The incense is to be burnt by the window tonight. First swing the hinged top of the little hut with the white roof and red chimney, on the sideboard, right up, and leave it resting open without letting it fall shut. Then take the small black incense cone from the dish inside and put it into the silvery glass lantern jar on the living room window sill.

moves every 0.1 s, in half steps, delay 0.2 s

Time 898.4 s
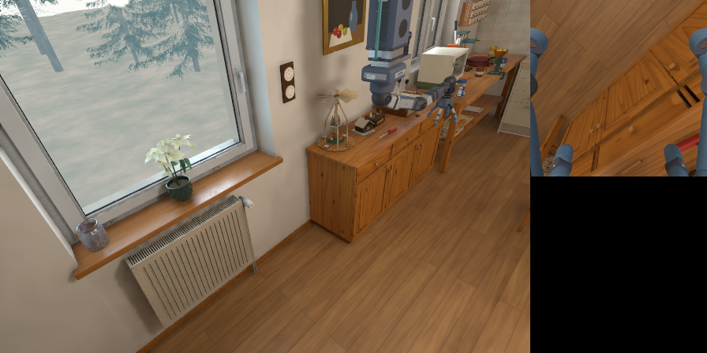C533 R779726720500600500434500575150t500414647i586500647m500586647r414500647e721684692

hold
B504498502
B513493506
B526486511
B538480516
B547475520
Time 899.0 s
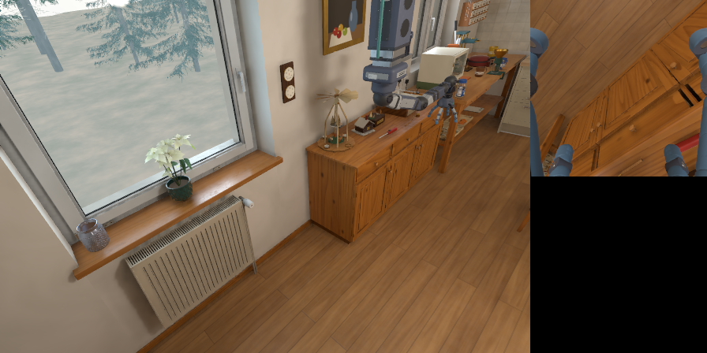C533 R782726722500600500433500575150t500414647i586500647m500586647r414500647e723684694

B552472523
B554472524
B552473523
B545476520
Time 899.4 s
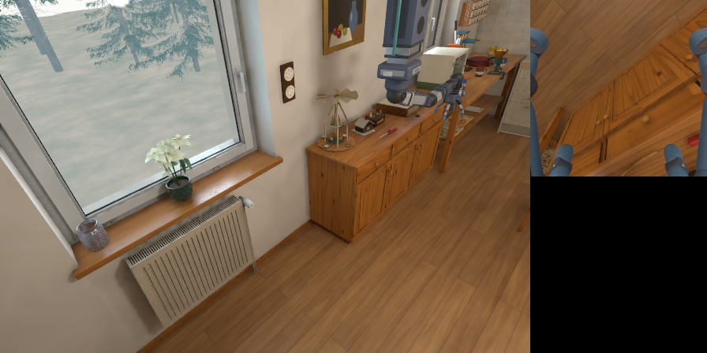C533 R800726735500600500429500570150t500414647i586500647m500586647r414500647e742684703

B536481515
B524488510
B511495505
hold
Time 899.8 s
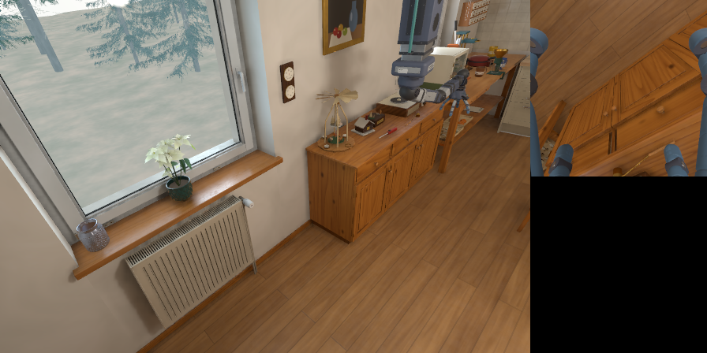C533 R816726749500600500425500566150t500414647i586500647m500586647r414500647e761684714

hold
hold
hold
hold
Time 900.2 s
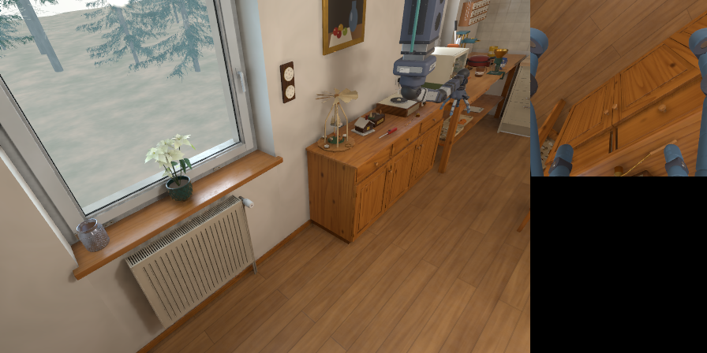C533 R817726750500600500425500566150t500414647i586500647m500586647r414500647e763684715

R498502510502504496500t500503500i498500500m500498500r502500500
R492506522506508490500t500506500i494500500m500494500r506500500
R486510540512512484500t500509500i491500500m500491500r509500500
R482510552518516480500t500510500i489500500m500489500r511500500
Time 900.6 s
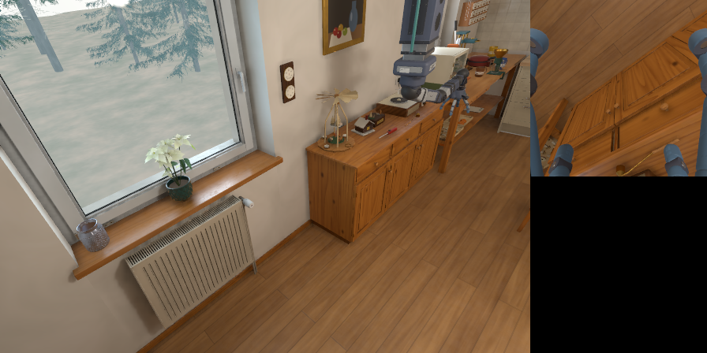C533 R816727752503600502427501568150t500417647i583500647m500583647r417500647e762686716

R478508560522518480500t500509500i489500500m500489500r511500500
R476506560524520480500t500507500i489500500m500489500r511500500
R474502560524520480500t500506500i489500500m500489500r511500500
R470500558526518482500t500505500i489500500m500489500r511500500
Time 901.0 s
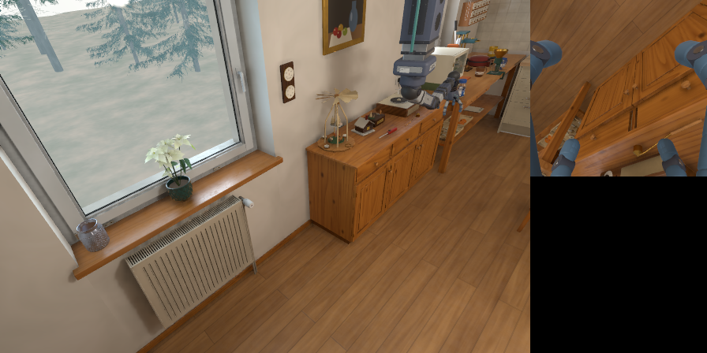C533 R813728763517598514435501576128t500428647i571500647m500571647r429500647e756695717

R468496556530516486500t500506500i489500500m500489500r511500500
R468494554530516488500t500507500i489500500m500489500r511500500
R464490554532516488500t500508500i489500500m500489500r511500500
R460486552532514490500t500509500i489500500m500489500r511500500
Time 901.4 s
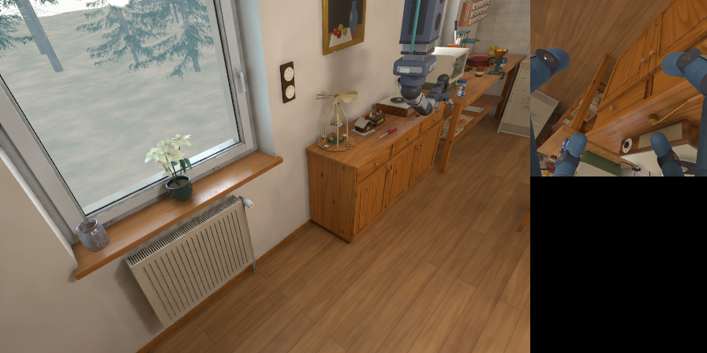C533 R806727777532589531447490584105t500436647i557500647m500557647r443500647e744707718

R456486548534514492500t500509500i488500500m500488500r512500500
R454484544534514494500t500509500i488500500m500488500r512500500
R446484540534512498500t500508500i488500500m500488500r512500500
R444482540536510502500t500509500i488500500m500488500r512500500
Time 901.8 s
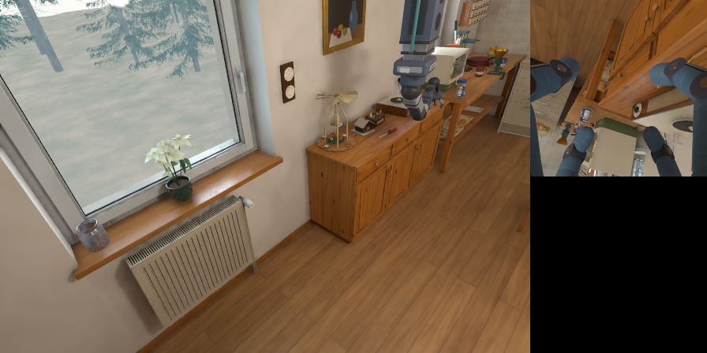C533 R798724787541579546454474585084t500445647i546500647m500546647r454500647e737713717

R438484534536510504500t500510500i488500500m500488500r512500500
R434484530534510506500t500511500i494500500m500494500r506500500
R432484524534510508500t500511499i495500499m500495499r505500499
R428484522534508512500t500512499
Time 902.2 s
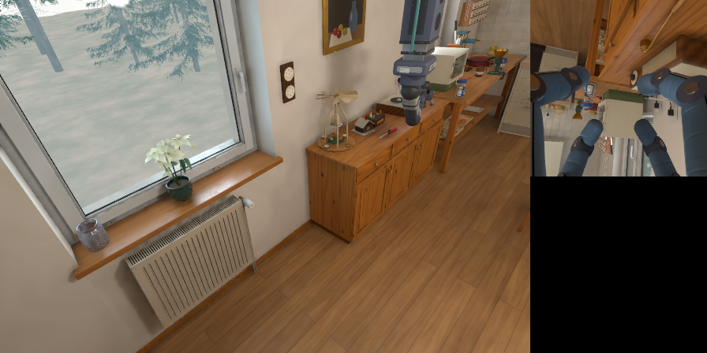C533 R784720795544564563463449578057t500458647i531500647m500531647r469500647e725722714

R420490514532508514500t500504499i493500498m500493498r507500498
R416492509530506518500t500512496i479500492m500479492r521500492
R414498503528506522500t500501500i500500501m500500501r500500501e460528462
R412500501526504524500i502500501m500502501r498500501e466528456
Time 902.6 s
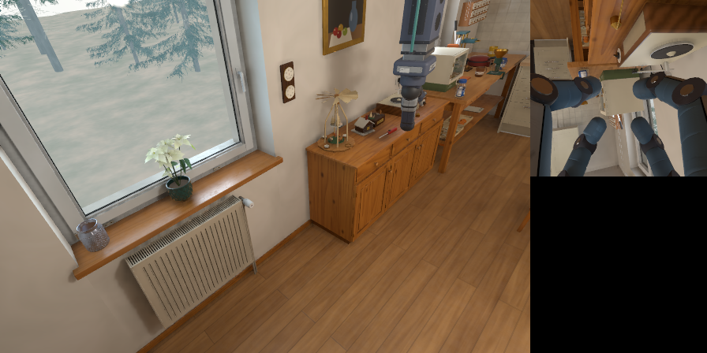C533 R769717798542554573473431567044t500468646i527500646m500527646r473500646e718727711

R410504499522498520500t500498502i511500504m500511504r489500504e470526456
R404504505518490512500e470522460
R406506509510480500500e476516468
R404508513502472488500
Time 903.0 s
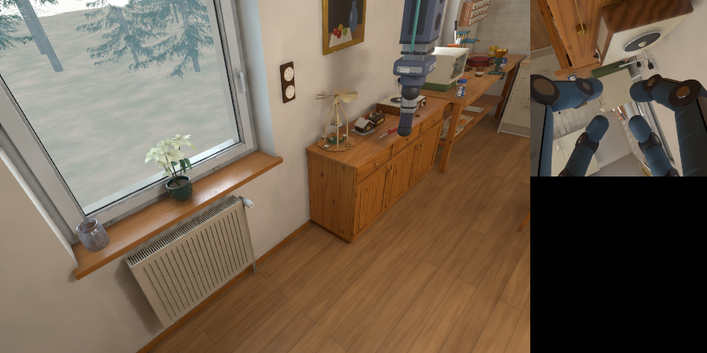C533 R751717798535546581485417554041t500470646i526500646m500526646r474500646e710732703

R408512513498468482500
R408514513496468480500
R414518507494468480500
R416520505494466482500
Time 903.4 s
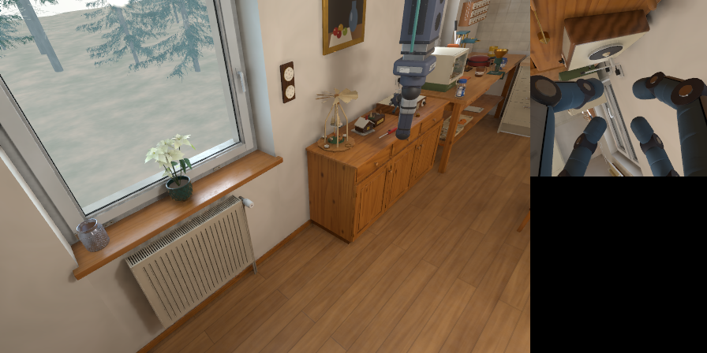C533 R731719800523542588469418548042t500471646i528500647m500528647r472500647e705735697

R422526502494466482500
R426530500494468482500
R426532496494468480500
R430532492494468480500
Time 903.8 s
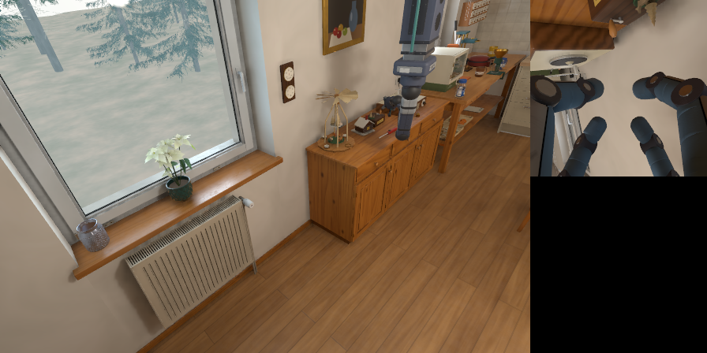C533 R714722801508543590447426541042t500471646i529500647m500528647r471500647e704735695

R434534488494468482500
R434536486492468484500
R432534484494470490500
R432530486496472498500
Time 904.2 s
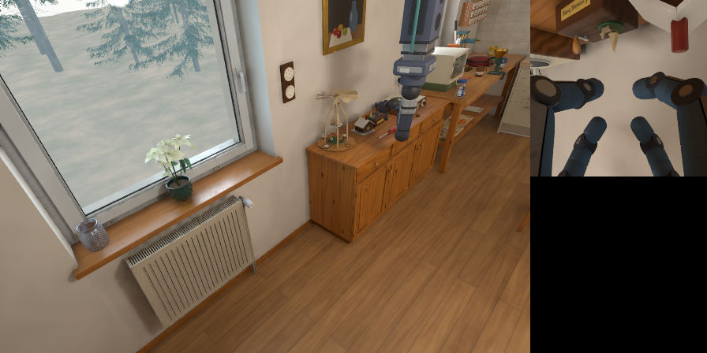C533 R699729798494547588429436529042t500471646i529500647m500528647r471500647e703736693

R446526486496478500500
R466516492496486500500
R484508494498492500500
R494502500
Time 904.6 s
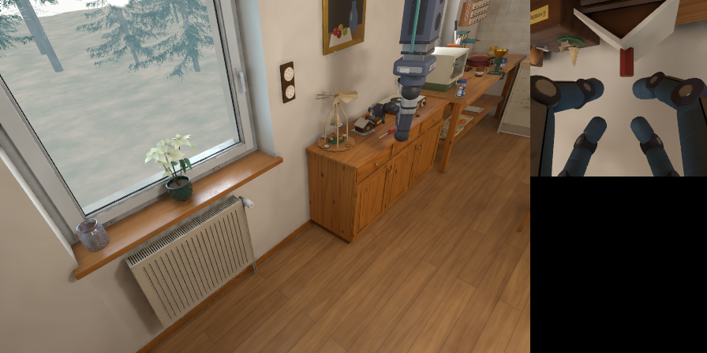C533 R686735795480550584423439518042t500471646i529500647m500528647r471500647e702736693

R500502500
hold
R500500502t500501500i498500500m500498500r502500500
R496504508500498502500t500504500i495500500m500495500r505500500
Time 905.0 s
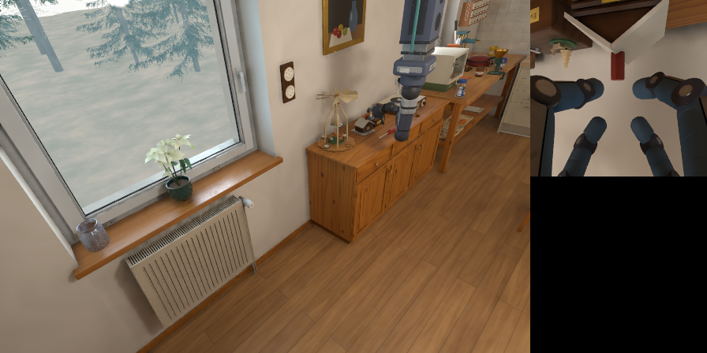C533 R684736794478550584422439516042t500471646i529500647m500528647r471500647e702736693

R492510514t500508500i491500500m500491500r509500500
R490516524500498502500t500510500i495500500m500495500r505500500
R490524534500496502500t500504501i494500500m500494500r506500500
R496526540t500504501i495500500m500495500r505500500
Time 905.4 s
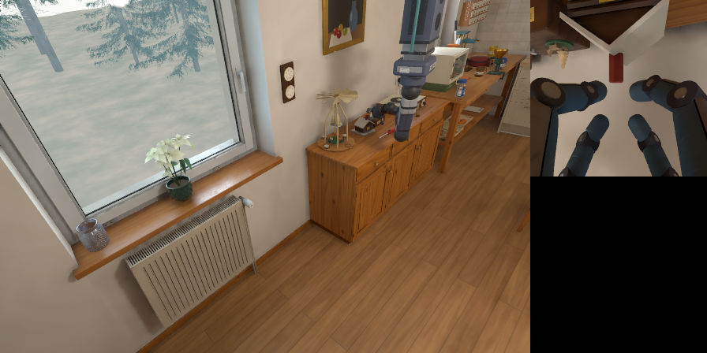C533 R683738797476550583423438515029t500478646i522500647m500522647r478500647e701736693

R500526538t500503499i493500498m500493498r507500498
R500520536500502498500t500514493i481500490m500481490r519500490
R496512536t500504498i496500498m500496498r504500498
R492500534502500498500t500499501i504500502m500504502r496500502
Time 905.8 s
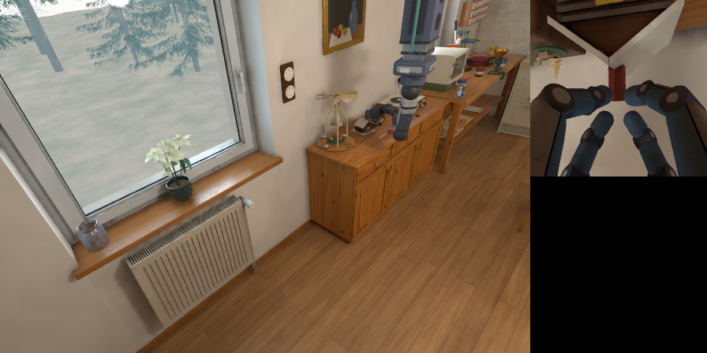C533 R682743806475550583423438514014t500484645i514500645m500514645r486500645e700736695

R488492530502500496500
R486486532502500494500m500506503
R480484534502498492500i504500502m500503502r498500501
R480482538500496492500
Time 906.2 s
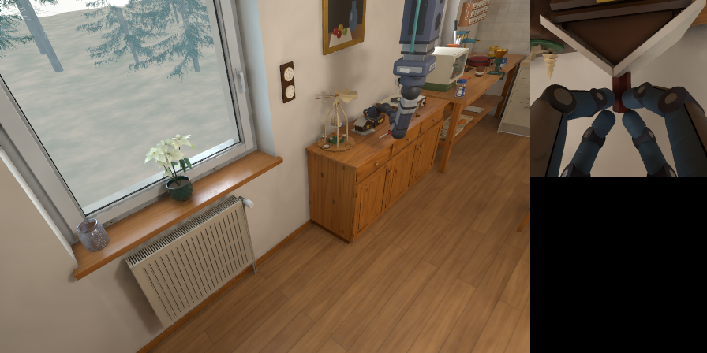C533 R680742812476550583421440514017t500484646i516500646m500517646r484500646e699734699

R478484540498496492500t500498500i504500501m500502500r498500500
R476484544496498492500m500500499
R472488546494498490500t500498500
R472492550494496490500t500498500m500501499r498500500
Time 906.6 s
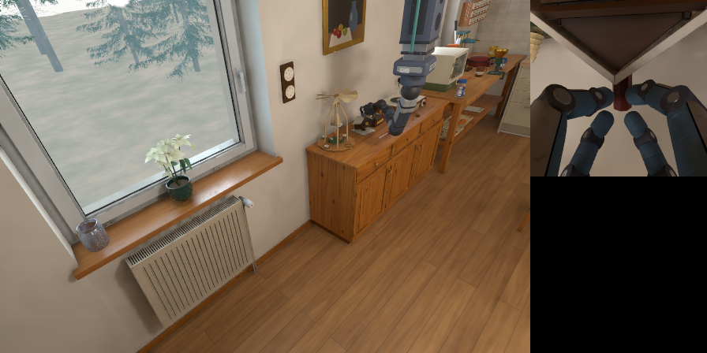C533 R675739820477552582418444512021t500482646i520500647m500519647r482500646e697731707

R474498548492496490500i499500499m500501500r499500500
R474500548490496490500
R474504548490496490500i498499499
R476508546488496490500
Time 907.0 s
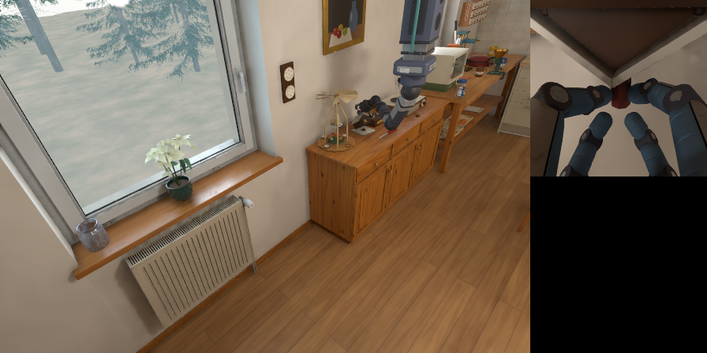C533 R669738830479558579414451512024t500480646i522501647m500520646r480500646e693725718

R476510542488496490500i498498499
R478512540488496492500i498498499
R480514538486498492500
R484514536486498492500
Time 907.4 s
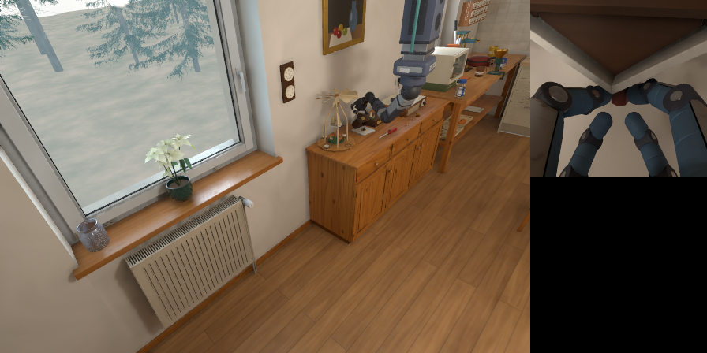C533 R663740840480566573410459513024t500480646i521500647m500520647r480500646e689716729

R482516532488498492500
R486518528488498492500
R486516524488498492500i498499499
R490512518490498494500i499500500
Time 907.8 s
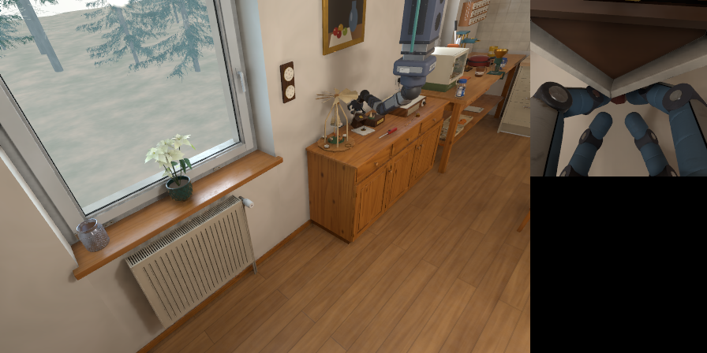C533 R659744847483574566407465515024t500480646i520500646m500520647r480500646e684705739

R494508510
R498504504498500498500
Ri501500500
hold
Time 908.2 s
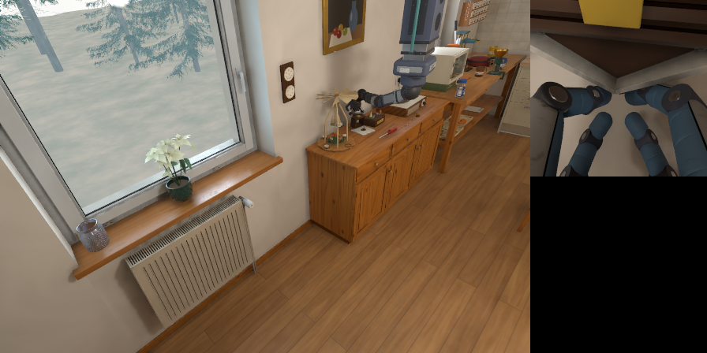C533 R658747850485578561406470516024t500480646i519500646m500520647r480500646e681693746

hold
R502494496t500498500i503500500m500502500r497500500
R504484490498500500500t500495500i507500501m500505500r495500500
R508472484
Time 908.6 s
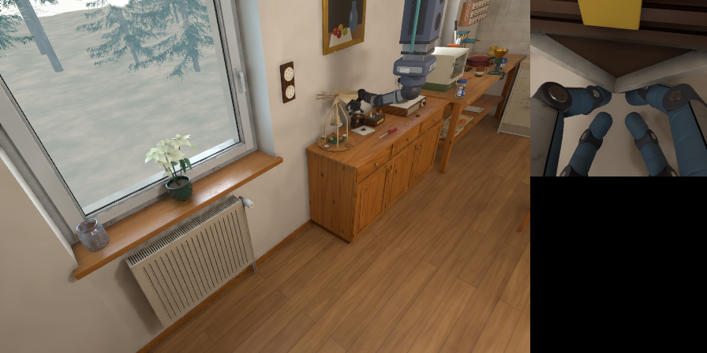C533 R658746850486578561406470516025t500480646i520500646m500520647r480500646e681693746

R512464480496500500500i504500500
R520468470496502500500i501500500
R526474464496506500500
R530488454494508502500
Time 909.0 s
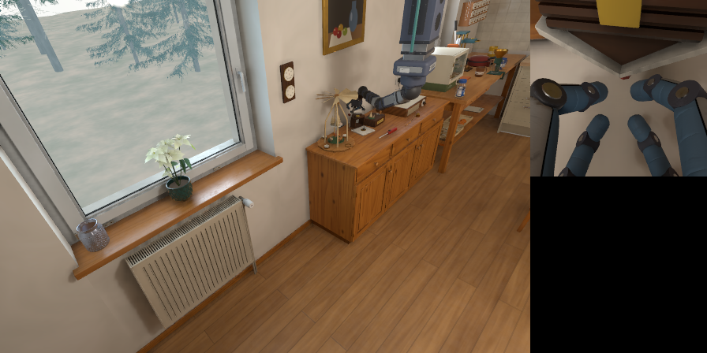C533 R660739845486579560406470517034t500475646i526500647m500525647r475500646e683699743

R532494452492510502500i499500500
R536502446492514502500
R536506444492516504500
R536512436492516504500
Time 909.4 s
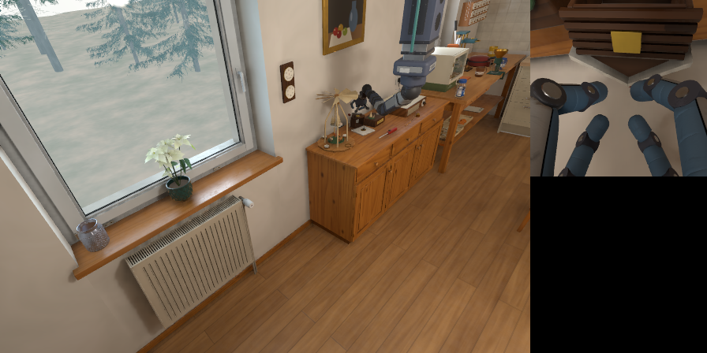C533 R667737836489581557408470524034t500475646i525500647m500525647r475500646e685706739

R538518432490516506500
R534528428486516506500
R530540432482514504500
R524558446476508500500
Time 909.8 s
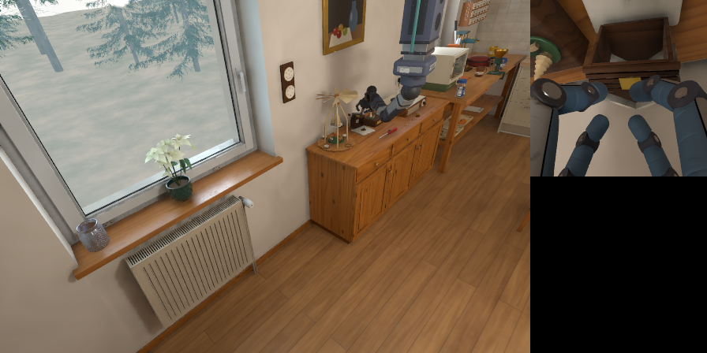C533 R675741820492585552413469539034t500475646i525500647m500525647r475500646e688717728

R514572464472502498500
R502576486472496496500
R496572500474494494500
R492552506480494494500
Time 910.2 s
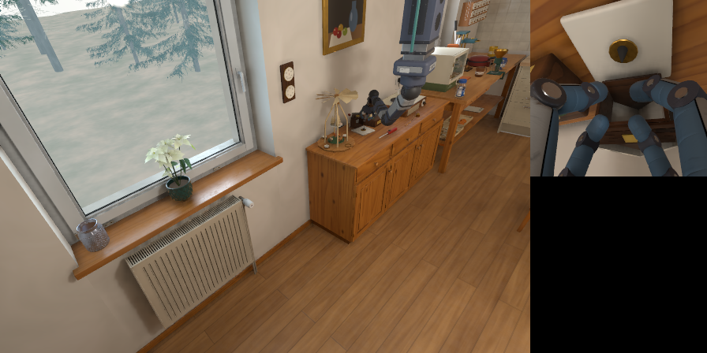C533 R679754812495592538414476546034t500475646i525500647m500525647r475500646e689720726

R496532504488494496500
R498516502
R500506498498500500500
hold
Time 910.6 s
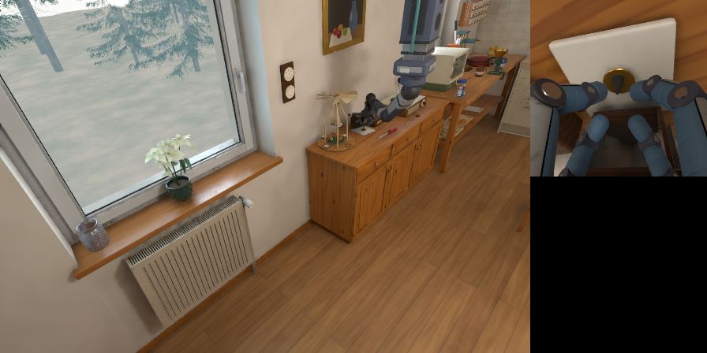C533 R678764812497597526412485544034t500475646i525500647m500525647r475500646e689715731

hold
R500502506496500500500
R498506512490500500500t500501500i498500500m500498500r501500500
R498518518484500498500t500501500m500498499
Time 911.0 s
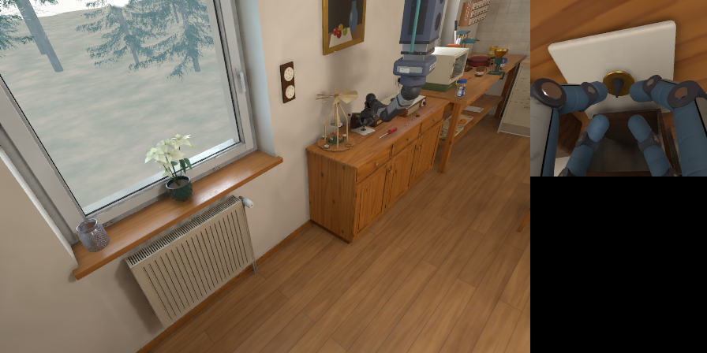C533 R678764812497597525412486545034t500475646i525500647m500525647r475500646e689715731

R500534518480500498500
R502540512486500498500t500502500i498500500m500498500r502500500
R500536506492500500500t500500501m500499500
R498528498t500500501
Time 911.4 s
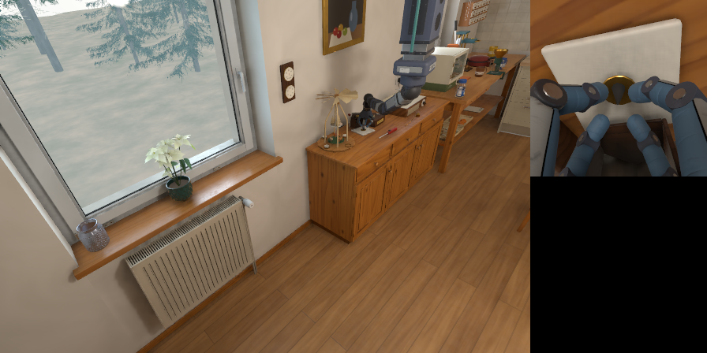C533 R678769816498599513412492546031t500476646i523500647m500523646r476500646e687705739

R498512504t500501500m500499500r501500500
Ri498500500r501500500
Ri500499500
Rt500501500i498500500r501500500
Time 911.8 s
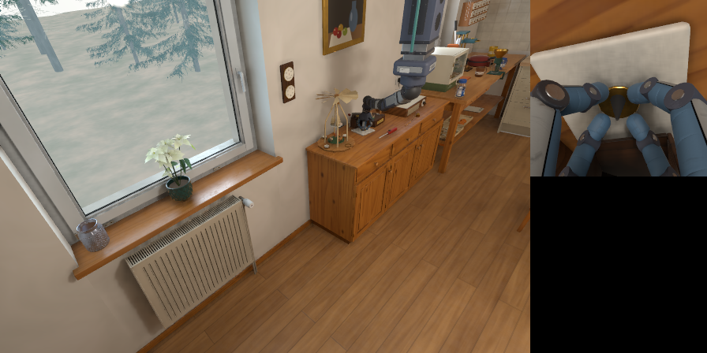C533 R678774816498599511412493546030t500477647i522500647m500522646r478500646e687699744

Rt500501500r501500500
Rt500505500i495500500m500496500r504500500
Ri495500500r505500500
Rt500505500i495500500m500496500
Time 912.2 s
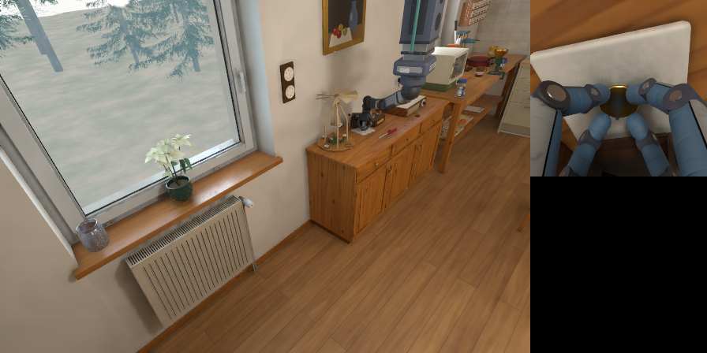C533 R678774816498599511412493546027t500479646i520500647m500521646r479500646e687699744

Rt500505500i495500500m500496500r505500500
Rt500505500i495500500m500496500r505500500
Rt500505500i495500500m500496500r505500500
Rt500505500i494500500m500495500r505500500
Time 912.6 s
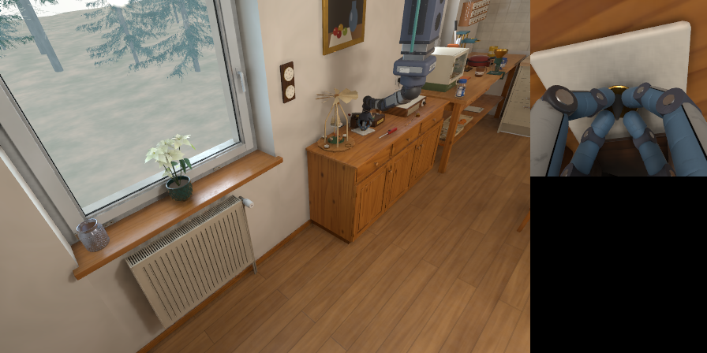C533 R678774816498599511412493546017t500485647i515500647m500517646r484500647e687699744

Rt500505500i494500500m500495500r505500500
Rt500499500i499500499m500495500r501500500
Rt500501500i497500499m500499500r502500499
Rt500502499i496500498m500499499r503500498
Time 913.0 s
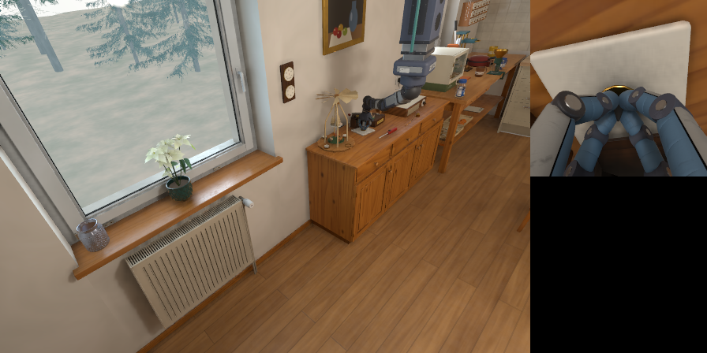C533 R678774816498599511412493546007t500489647i511500648m500513647r487500648e687699744

hold
hold
R500500498498500500500
R500498498
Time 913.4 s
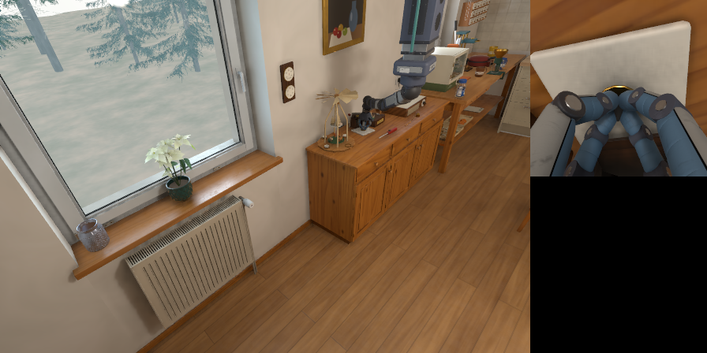C533 R678774816498599511412493546007t500489647i510500648m500513647r487500647e687699744

R500494500
R502490500
R504482498504500498500
R504478492506500500500
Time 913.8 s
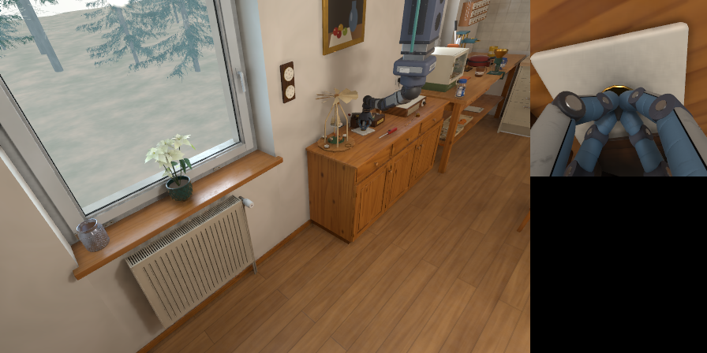C533 R678773815498599510412494546007t500489647i510500648m500513647r487500647e687699744

R502470488508500502500e514544470
R508464488510502500500
R508460482512502500500
R506456472514504502500
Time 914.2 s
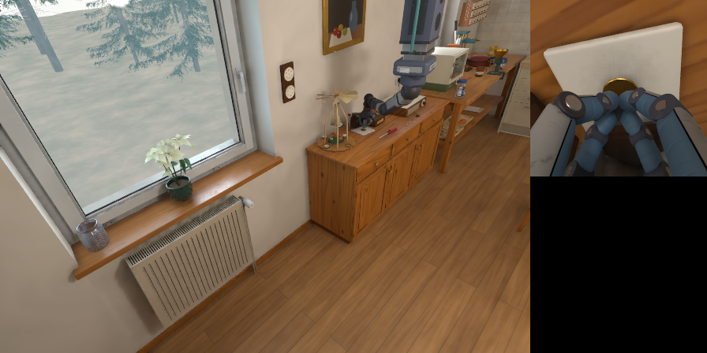C533 R679767814498599515412491546007t500489647i510500648m500513647r487500647e688706739

R506450460518506504500
R506448448522508504500
R506450440524508504500
R506450436524510506500
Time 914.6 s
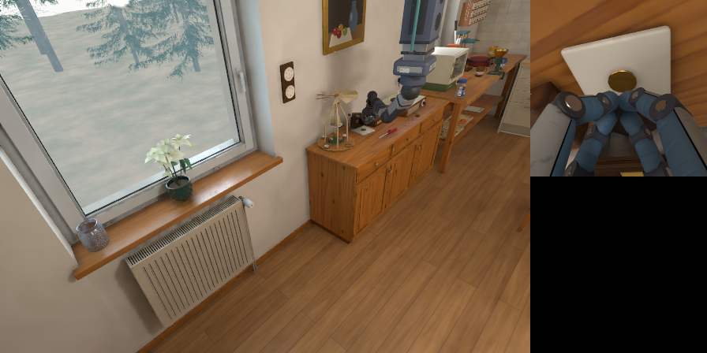C533 R680757807497596527414484548007t500489647i510500648m500513647r487500647e689717729

R504448432526510508500
R504446430526510510500
R504448430524510508500
R502458446518508506500
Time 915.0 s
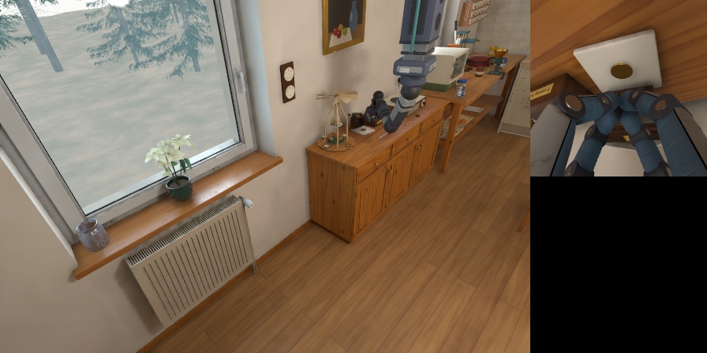C533 R682744792494588548419468549007t500489647i510500648m500513647r487500647e692730710

R500472464512504506500
R500486486
R500496496
hold
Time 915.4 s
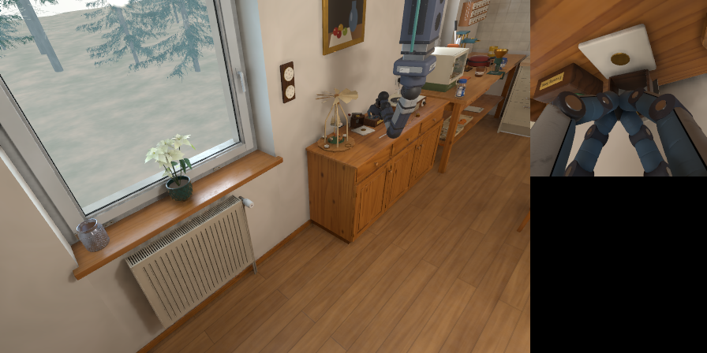C533 R682738784493582556422460549007t500489647i510500648m500513647r487500647e692733702

hold
E502500
E516497
E541493
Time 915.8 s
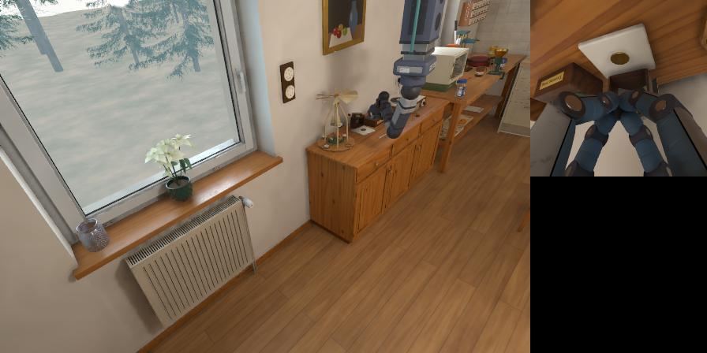C533 R682737784493582556422460549007t500489647i510500648m500513647r487500647e692733702

E573487
E605482
E631478
E649475
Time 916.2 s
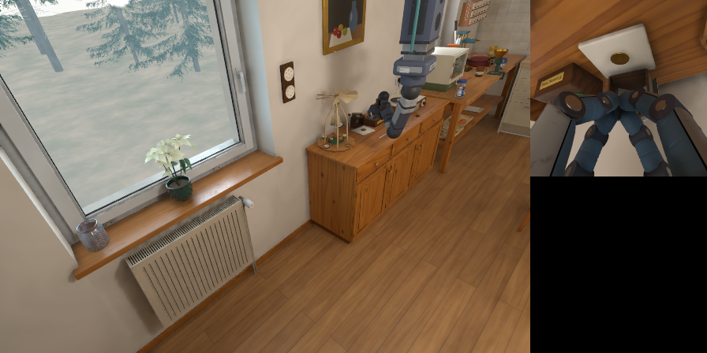C533 R682737784493582556422460549007t500489647i510500648m500513647r487500647e692733702

E658473
E658473
E649475
E630478
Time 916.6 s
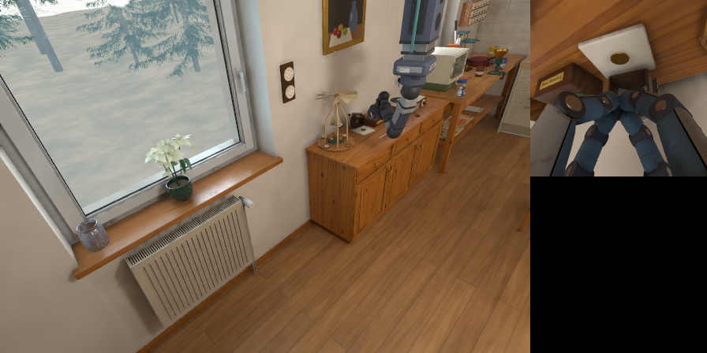C533 R682737784493582556422460549007t500489647i510500648m500513647r487500647e692733702

E604482
E570488
hold
hold
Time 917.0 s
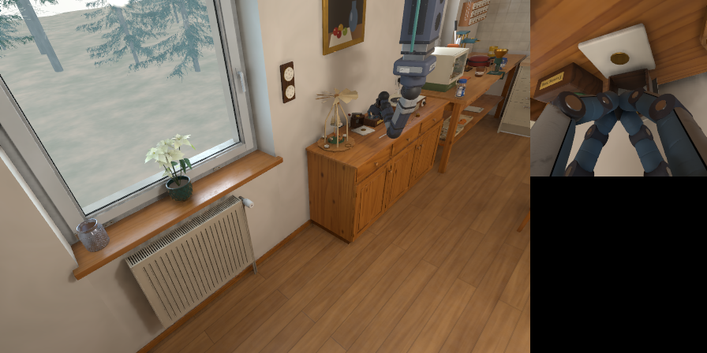C533 R682737784493582556422460549007t500489647i510500648m500513647r487500647e692733702

hold
hold
hold
hold
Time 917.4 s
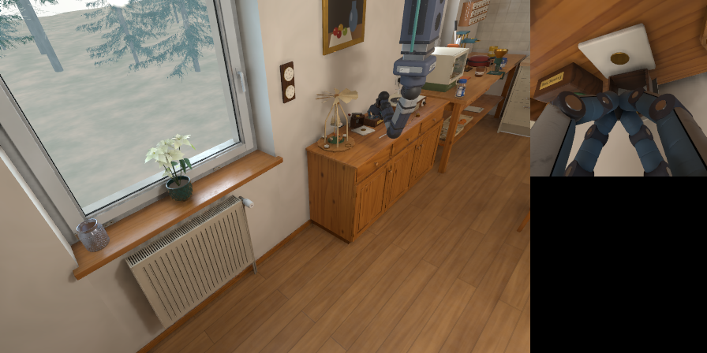C533 R682737784493582556422460549007t500489647i510500648m500513647r487500647e692733702

hold
B498500500
B494500502
B488499505
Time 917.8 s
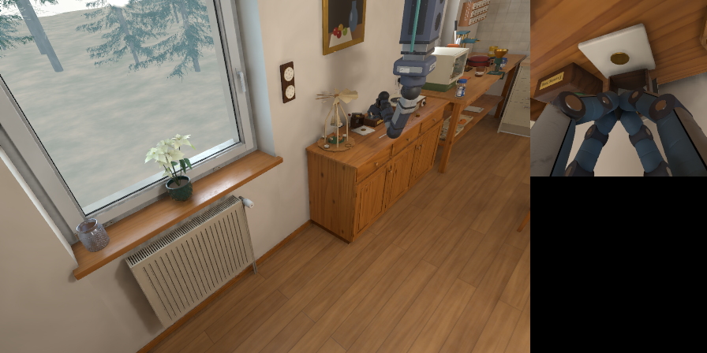C533 R682737784493582556422460549007t500489647i510500648m500513647r487500647e692733702

B481497509
B474496512
B467496514
B461495516
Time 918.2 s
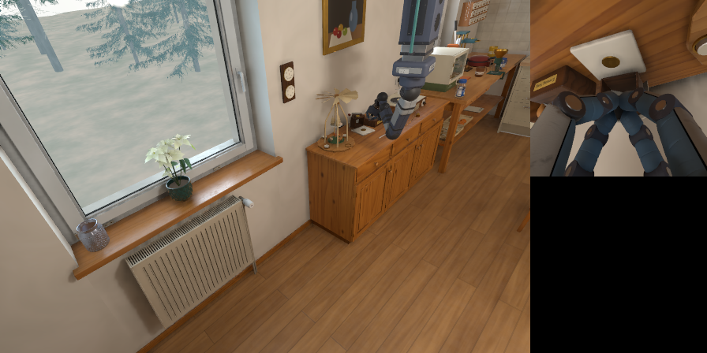C533 R677737779492582556421460547007t500489647i510500648m500513647r487500647e689733698

B455494519
B450493521
B445493523
B441492525
